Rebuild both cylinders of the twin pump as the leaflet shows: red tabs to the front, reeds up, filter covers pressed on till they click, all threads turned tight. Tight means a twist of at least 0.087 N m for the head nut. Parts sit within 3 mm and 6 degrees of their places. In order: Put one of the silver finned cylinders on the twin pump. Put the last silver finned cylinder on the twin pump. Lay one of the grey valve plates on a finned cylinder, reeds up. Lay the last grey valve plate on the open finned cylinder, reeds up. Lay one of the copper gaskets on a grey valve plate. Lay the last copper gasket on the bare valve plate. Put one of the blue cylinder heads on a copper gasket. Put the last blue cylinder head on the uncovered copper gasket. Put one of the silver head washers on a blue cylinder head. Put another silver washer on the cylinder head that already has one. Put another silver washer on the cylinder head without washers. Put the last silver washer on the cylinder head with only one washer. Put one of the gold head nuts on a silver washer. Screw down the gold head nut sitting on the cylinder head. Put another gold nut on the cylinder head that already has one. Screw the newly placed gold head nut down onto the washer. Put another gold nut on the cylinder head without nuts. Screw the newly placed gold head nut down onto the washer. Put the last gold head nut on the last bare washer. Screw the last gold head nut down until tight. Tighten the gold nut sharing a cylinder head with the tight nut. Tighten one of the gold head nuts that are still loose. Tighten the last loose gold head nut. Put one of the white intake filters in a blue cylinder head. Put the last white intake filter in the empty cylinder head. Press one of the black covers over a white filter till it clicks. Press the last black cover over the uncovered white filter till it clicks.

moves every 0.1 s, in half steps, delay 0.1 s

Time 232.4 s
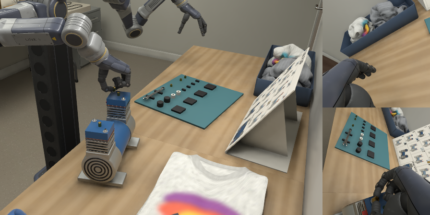C529 R470616473500600500581500559000t517534607i520555608m507544575r491541567l479540560e375572458 L543616645500600500401500516096t515512623i521394624m504394625r487393622l472396602e468620671

Rt502499500i499501500
Ri500504500
Rt501497499i499506500
Rt499498499i501504500
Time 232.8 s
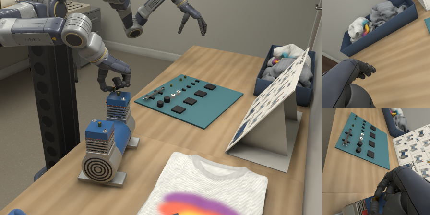C529 R470616473499600500581500559004t519533607i519559608m507544575r491541567l479540560e375572458 L543616645500600500401500516096t515512623i521394624m504394625r487393622l472396602e468620671

Rt495499500i505502500
Rt491501500i508498500
Rt490502500i508497500
Rt494503500i504496500
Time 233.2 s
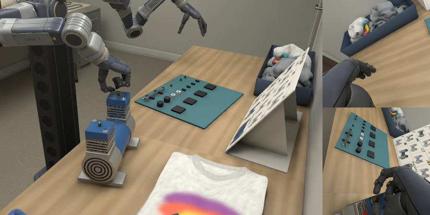C529 R470616473500600500581500559004t510533606i526559608m507544575r491541567l479540560e375572458 L543616645500600500401500516096t515512623i521394624m504394625r487393622l472396602e468620671

Rt500505500i500494499
Rt504507499i496492498
Rt505508498i495492497
Rt505505498i497496498
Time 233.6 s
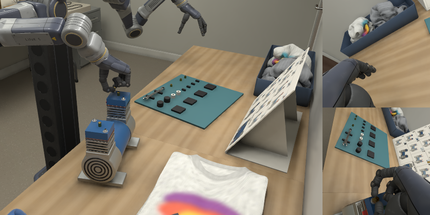C529 R470616473500600500581500559000t510537607i525553607m507544575r491541567l479540560e375572458 L543616645500600500401500516096t515512623i521394624m504394625r487393622l472396602e468620671

Rt505504498
Rt506504498
Ri497496497
Rt506504497i496497497
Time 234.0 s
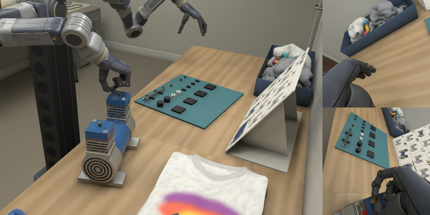C529 R470615473500600500581500559000t512536607i524554608m507544575r491541567l479540560e375572458 L543616645500600500401500516096t515512623i521394624m504394625r487393622l472396602e468620671

Rt506505497
Rt506505497i497496497
Rt505505497
hold
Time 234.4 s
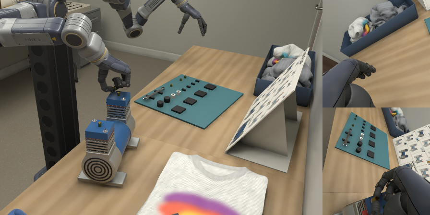C529 R470616473500600500581500559000t518535607i519556608m507544575r491541567l479540560e375572458 L543616645500600500401500516096t515512623i521394624m504394625r487393622l472396602e468620671

Rt502499499i499503500
Rt502497499i499506500
Rt500497500
Rt496499500i503503500
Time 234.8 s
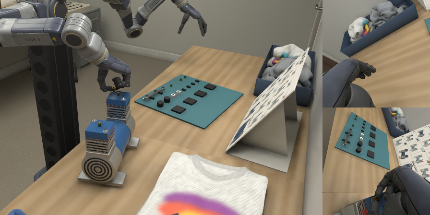C529 R470616473500600500581500559006t519532606i518560608m507544575r491541567l479540560e375572458 L543616645500600500401500516096t515512623i521394624m504394625r487393622l472396602e468620671

Rt492501500i507499500
Rt490502500i509497500
Rt492502500i506496500
Rt497504500i501495500
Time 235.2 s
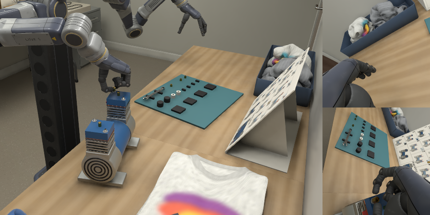C529 R470616473500600500581500559003t509533606i527558608m507544575r491541567l479540560e375572458 L543616645500600500401500516096t515512623i521394624m504394625r487393622l472396602e468620671

Rt502506499i497493498
Rt505508498i495492497
Rt506505499
hold
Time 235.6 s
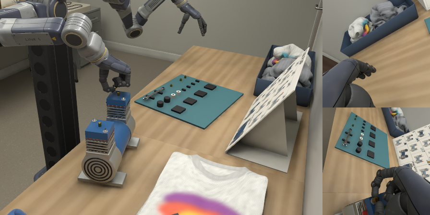C529 R470615473500600500581500559000t510537607i525554608m507544575r491541567l479540560e375572458 L543616645500600500401500516096t515512623i521394624m504394625r487393622l472396602e468620671

Rt506504498i498496498
Ri497496498
Rt506504497i497496497
Rt506504497i496496497
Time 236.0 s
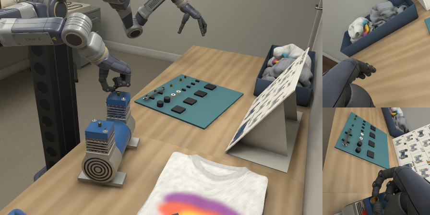C529 R470615473500600500581500559000t513535607i523555608m507544575r491541567l479540560e375572458 L543616645500600500401500516096t515512623i521394624m504394625r487393622l472396602e468620671

Rt506505497
hold
Rt504506497
Rt502499500i499502500
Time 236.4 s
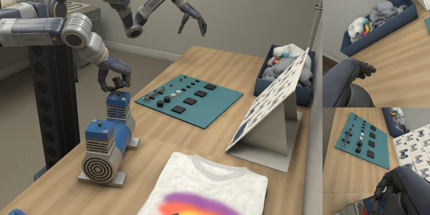C529 R470616473500600500581500559000t517534606i519555608m507544575r491541567l479540560e375572458 L543616645500600500401500516096t515512623i521394624m504394625r487393622l472396602e468620671

Rt502498499i499505500
Rt501497499i499506500
Rt498498500i501504500
Rt494500500i506501500
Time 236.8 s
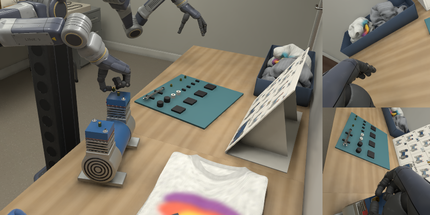C529 R470616473500600500581500559006t519532606i519561608m507544575r491541567l479540560e375572458 L543616645500600500401500516096t515512623i521394624m504394625r487393622l472396602e468620671

Rt491502500i509498500
Rt491502500i508496500
Rt495503500i503495500
Rt500505500i498494499
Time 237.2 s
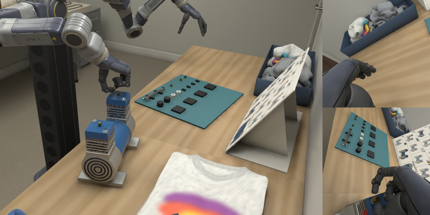C529 R470616473500600500581500559003t509534606i528557608m507544575r491541567l479540560e375572458 L543616645500600500401500516096t515512623i521394624m504394625r487393622l472396602e468620671

Rt504508499i495492498
Rt506506499
hold
hold
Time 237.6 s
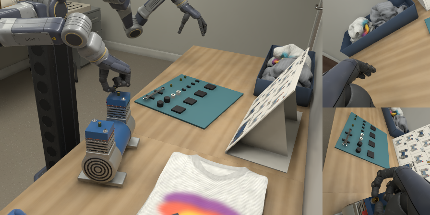C529 R470615473500600500581500559000t511537607i525554608m507544575r491541567l479540560e375572458 L543616645500600500401500516096t515512623i521394624m504394625r487393622l472396602e468620671

Rt505504497i497496497
Rt506504497
Rt506504497i496496497
Rt507505497
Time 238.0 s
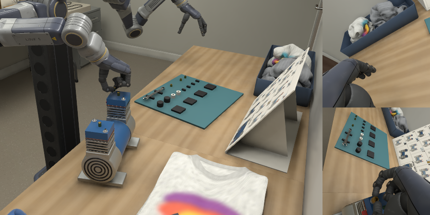C529 R470616473500600500581500559000t514535607i522555608m507544575r491541567l479540560e375572458 L543616645500600500401500516096t515512623i521394624m504394625r487393622l472396602e468620671

Ri497496497
Rt505506497
Rt503506497
Rt501503498i500498498
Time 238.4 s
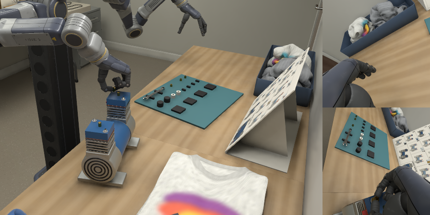C529 R470616473499600500581500559000t518535606i519556608m507544575r491541567l479540560e375572458 L543616645500600500401500516096t515512623i521394624m504394625r487393622l472396602e468620671

Rt501499499i500503499
Rt501497500i499506500
hold
hold
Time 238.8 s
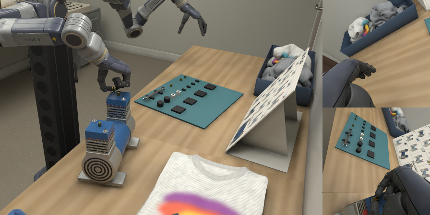C529 R470616473499600500581500559006t519532606i518561608m507544575r491541567l479540560e375572458 L543616645500600500401500516096t515512623i521394624m504394625r487393622l472396602e468620671

Ri501501500
Rt499500500
Rt499500500i499500500
Rt499499500i499501500
Rt499499500i499502500m499499500r500499499l500499500
Rt499500500i500499500
Rt500505500i501495500
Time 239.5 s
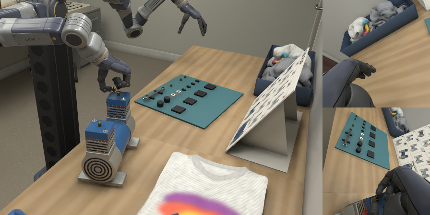C529 R470616473500600500581500559007t518531606i518562608m506544575r491540566l479539560e375572458 L543616645500600500401500516096t515512623i521394624m504394625r487393622l472396602e468620671

Rt500505500
Ri500495500
Rt500498500i500495500
Ri500495500
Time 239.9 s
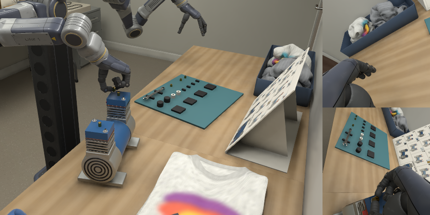C529 R470616473500600500581500559001t517534607i518557608m506543574r491540566l479539560e374572458 L543616645500600500401500516096t515512623i521394624m504394625r487393622l472396602e468620671

Rt500500499i500499499
Rt500503498i500498498m500500498r499500498l500500498
Rt501505498i501497497m500500497r500500497
Rl500500497
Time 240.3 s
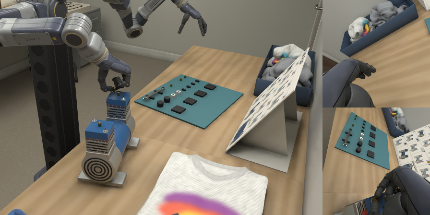C529 R470616473500600500581500559000t518534606i519556607m506543572r490540564l479539558e375572458 L543616645500600500401500516096t515512623i521394624m504394625r487393622l472396602e468620671

Rt500504499i501495498m500500497r500500497
Rm500500497r500500497l501500497
Rt500504498m500500497r500500497
Rm500500497r500500497l501501498
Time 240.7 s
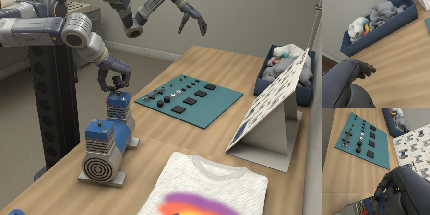C529 R470616473500600500581500559000t518534606i519555608m506543569r491540561l479539555e375572458 L543616645500600500401500516096t515512623i521394624m504394625r487393622l472396602e468620671

Rm500500497r500500497l500500498
hold
Rm500500497r499501498l500500498
hold
hold
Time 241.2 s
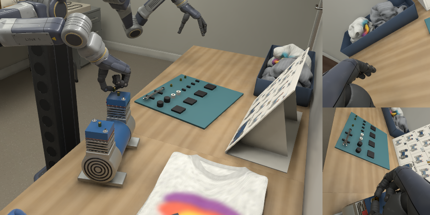C529 R470616473500600500581500559000t518534606i519555608m506543565r490540558l479540553e375572458 L543616645500600500401500516096t515512623i521394624m504394625r487393622l472396602e468620671

Rm500501498r500501499l500501499
hold
hold
Rm500501500r500502499l500501499
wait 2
Ri501496498m500500501r500499501l500500501
Rt500500499i500503499m500499502r500499502l500499502
Rt500498500i500505500r500499503
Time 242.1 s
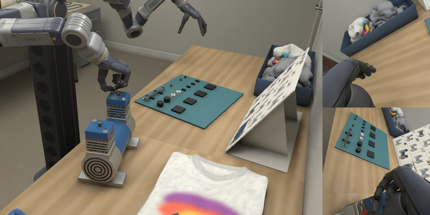C529 R470616473500600500581500559001t518534606i519556608m506545564r490542557l478541552e375572458 L543616645500600500401500516096t515512623i521394624m504394625r487393622l472396602e468620671

Rt498498500i503504500m500500502l501499502
Rt494499500i506501500m500500502r500500502
Rt492501500i508498500m500500502l501500502
Rt492502500i506497500m500500502r500500502
